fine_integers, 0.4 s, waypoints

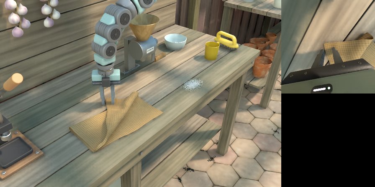R 696 -165 13, 0 0 -100, -71 70 0, 29. Base. Camera 1353 601 740, -62 -55 -57, -66 75 0
69631,-16470,1324,12145,-28956,-31,2921,0,0,0

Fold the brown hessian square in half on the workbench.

69543,-16379,1125,12156,-28981,82,2230,1,0,0
